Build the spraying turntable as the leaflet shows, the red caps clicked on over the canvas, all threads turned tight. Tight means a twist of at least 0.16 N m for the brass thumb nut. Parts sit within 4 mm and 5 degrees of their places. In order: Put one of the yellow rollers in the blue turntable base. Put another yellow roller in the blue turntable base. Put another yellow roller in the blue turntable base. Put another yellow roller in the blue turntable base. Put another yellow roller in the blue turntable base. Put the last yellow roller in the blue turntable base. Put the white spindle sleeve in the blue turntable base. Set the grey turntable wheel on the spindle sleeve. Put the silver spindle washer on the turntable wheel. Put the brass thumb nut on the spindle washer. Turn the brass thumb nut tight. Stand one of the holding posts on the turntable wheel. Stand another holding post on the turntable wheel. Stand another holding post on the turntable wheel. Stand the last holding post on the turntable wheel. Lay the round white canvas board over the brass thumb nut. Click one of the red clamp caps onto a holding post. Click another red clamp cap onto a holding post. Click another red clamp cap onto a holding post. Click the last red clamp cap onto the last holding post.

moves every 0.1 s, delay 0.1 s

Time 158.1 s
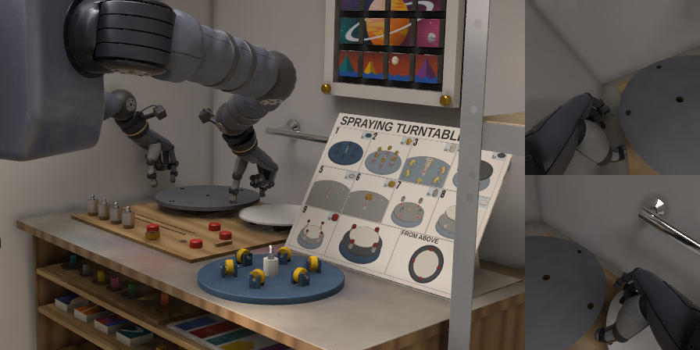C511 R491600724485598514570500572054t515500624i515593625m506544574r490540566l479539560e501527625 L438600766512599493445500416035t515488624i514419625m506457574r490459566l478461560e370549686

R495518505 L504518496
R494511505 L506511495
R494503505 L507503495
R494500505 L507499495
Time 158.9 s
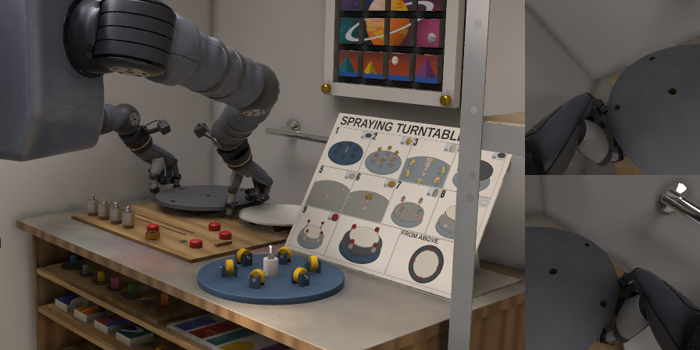C511 R488609727486598514570500572054t511500624i513594625m506544574r490540566l479539560e494532628 L441609763511599493446500416036t513488624i513417625m506457574r490459566l478461560e373551684

R494487501t506501501 L505487497
R494478500t507501501i504497501 L505478495t504501500i504502500
R493471496t508501501 L504472491t503497500i503504500
R491470485i505497501 L502471479t502493500i502508500m500500498r500500498l501500498
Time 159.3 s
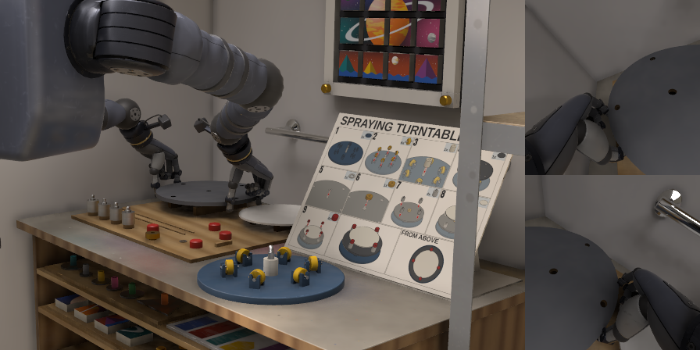C511 R488606727486598514570500572054t511500624i513595625m506544574r490540566l479539560e496529628 L441605763511599493446500416037t513488625i513416625m506457574r490459566l478461560e371551684

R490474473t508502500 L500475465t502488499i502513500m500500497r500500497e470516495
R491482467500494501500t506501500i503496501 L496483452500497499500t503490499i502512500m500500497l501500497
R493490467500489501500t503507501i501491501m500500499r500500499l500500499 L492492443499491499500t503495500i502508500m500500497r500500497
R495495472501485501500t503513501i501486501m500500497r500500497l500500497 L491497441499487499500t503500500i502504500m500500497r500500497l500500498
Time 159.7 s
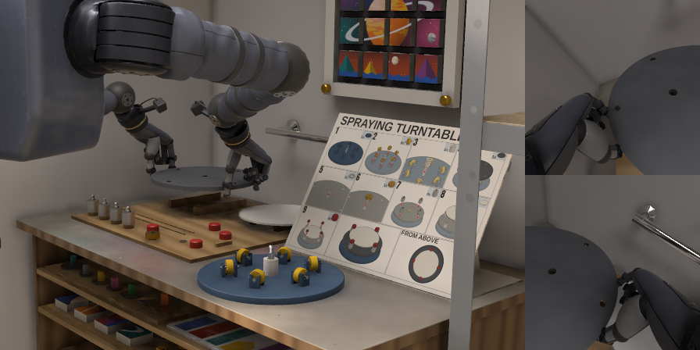C511 R487595716485598513568500573054t513499624i515594625m506544574r490540566l479539560e508522620 L438594751511599494449501414028t512482624i513421625m506457572r490459563l479461557e359558682

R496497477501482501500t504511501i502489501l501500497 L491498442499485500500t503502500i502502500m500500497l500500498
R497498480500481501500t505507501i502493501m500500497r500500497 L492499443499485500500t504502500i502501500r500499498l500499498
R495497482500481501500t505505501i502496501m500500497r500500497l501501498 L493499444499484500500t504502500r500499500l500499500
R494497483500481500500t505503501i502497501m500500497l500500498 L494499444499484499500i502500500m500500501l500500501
